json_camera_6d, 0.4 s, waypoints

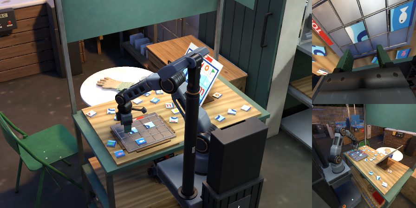R -160 120 2171, 1 82 57, 33 53 -78, 62. Base. Camera 1419, -1 -82 -57
{"arm": {"position": [-0.160, 0.120, 2.171], "rotation": [0.945, -0.193, 0.264, 0.326, 0.535, -0.779], "gripper": 0.062}, "base": [0.000, 0.000, 0.000]}

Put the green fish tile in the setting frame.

{"arm": {"position": [-0.243, 0.162, 2.128], "rotation": [0.998, 0.027, -0.054, -0.060, 0.566, -0.822], "gripper": 0.062}, "base": [0.000, 0.000, 0.000]}
